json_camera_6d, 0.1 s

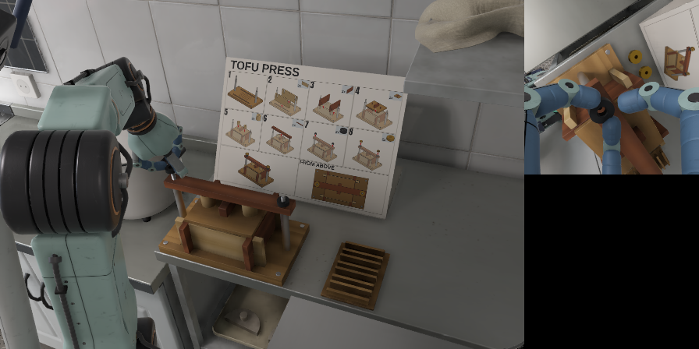R -179 -20 1014, 23 49 84, 96 -27 -10, 21, tips 0 -20 133, 13 8 130, -18 11 133. Base. Camera 774, -9 -78 -63
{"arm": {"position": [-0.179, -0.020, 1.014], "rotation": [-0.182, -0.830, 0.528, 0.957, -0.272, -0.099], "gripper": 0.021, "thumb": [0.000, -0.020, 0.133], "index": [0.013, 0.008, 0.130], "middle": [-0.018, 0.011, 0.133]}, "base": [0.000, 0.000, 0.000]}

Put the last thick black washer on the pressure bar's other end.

{"arm": {"position": [-0.179, -0.016, 1.017], "rotation": [-0.182, -0.830, 0.527, 0.957, -0.273, -0.099], "gripper": 0.006, "thumb": [0.000, -0.017, 0.131], "index": [0.013, 0.008, 0.131], "middle": [-0.015, 0.006, 0.131]}, "base": [0.000, 0.000, 0.000]}
